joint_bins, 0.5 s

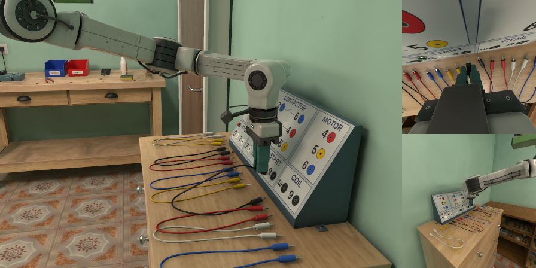R joints -31 72 88 78 -71 -87 -47, 861 -111 84, 3 0 -100, 0 -100 0, 12. Torso joints 591. Base. Camera 544 -863 451, 20 92 -33, 98 -21 1

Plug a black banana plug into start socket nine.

137 127 125 107 131 133 138 1 128 128 128 128
